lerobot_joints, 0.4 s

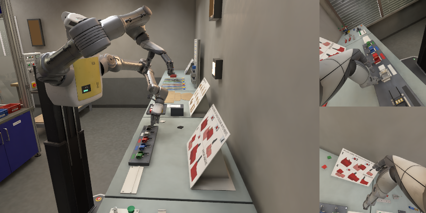R joints 100 47 -59 107 -104 99 -102, 541 -23 1334, 0 0 -100, 100 0 0, 104, tips 9 -10 133, 25 112 135, 7 113 135, -11 113 131. L joints 30 80 -60 130 95 -40 -32, 390 259 933, -19 -8 -98, -23 97 -4, 7, tips 16 -34 135, 17 -67 135, 7 -47 79, -11 -44 71. Torso joints 851. Base. Camera 878 -979 1475, -31 90 -30, 95 32 -3
{"right_j1.pos": 100.5, "right_j2.pos": 47.1, "right_j3.pos": -59.0, "right_j4.pos": 106.8, "right_j5.pos": -104.2, "right_j6.pos": 98.6, "right_j7.pos": -101.5, "right_grip.pos": 100, "right_thumb_x.pos": 8.8, "right_thumb_y.pos": -10.0, "right_thumb_z.pos": 133.1, "right_index_x.pos": 24.9, "right_index_y.pos": 112.2, "right_index_z.pos": 134.9, "right_middle_x.pos": 6.5, "right_middle_y.pos": 112.7, "right_middle_z.pos": 135.3, "right_ring_x.pos": -11.4, "right_ring_y.pos": 113.1, "right_ring_z.pos": 131.4, "left_j1.pos": 29.7, "left_j2.pos": 79.5, "left_j3.pos": -60.0, "left_j4.pos": 130.2, "left_j5.pos": 94.7, "left_j6.pos": -39.8, "left_j7.pos": -32.1, "left_grip.pos": 7, "left_thumb_x.pos": 15.8, "left_thumb_y.pos": -34.1, "left_thumb_z.pos": 134.6, "left_index_x.pos": 16.5, "left_index_y.pos": -66.9, "left_index_z.pos": 135.4, "left_middle_x.pos": 7.0, "left_middle_y.pos": -47.4, "left_middle_z.pos": 78.6, "left_ring_x.pos": -10.6, "left_ring_y.pos": -43.6, "left_ring_z.pos": 71.4, "t1.pos": 850.8, "forward.pos": 0.0, "left.pos": 0.0, "turn_left.pos": 0.0}

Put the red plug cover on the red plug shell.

{"right_j1.pos": 100.5, "right_j2.pos": 47.2, "right_j3.pos": -59.0, "right_j4.pos": 106.8, "right_j5.pos": -104.2, "right_j6.pos": 98.6, "right_j7.pos": -101.5, "right_grip.pos": 100, "right_thumb_x.pos": 8.8, "right_thumb_y.pos": -9.9, "right_thumb_z.pos": 133.1, "right_index_x.pos": 24.9, "right_index_y.pos": 112.2, "right_index_z.pos": 134.9, "right_middle_x.pos": 6.5, "right_middle_y.pos": 112.7, "right_middle_z.pos": 135.4, "right_ring_x.pos": -11.4, "right_ring_y.pos": 113.0, "right_ring_z.pos": 131.4, "left_j1.pos": 29.8, "left_j2.pos": 79.5, "left_j3.pos": -60.0, "left_j4.pos": 130.2, "left_j5.pos": 94.9, "left_j6.pos": -39.8, "left_j7.pos": -32.2, "left_grip.pos": 17, "left_thumb_x.pos": 13.8, "left_thumb_y.pos": -24.1, "left_thumb_z.pos": 136.5, "left_index_x.pos": 15.5, "left_index_y.pos": -79.9, "left_index_z.pos": 138.4, "left_middle_x.pos": 7.0, "left_middle_y.pos": -47.4, "left_middle_z.pos": 80.6, "left_ring_x.pos": -10.6, "left_ring_y.pos": -43.6, "left_ring_z.pos": 71.5, "t1.pos": 850.8, "forward.pos": 0.0, "left.pos": 0.1, "turn_left.pos": 0.0}
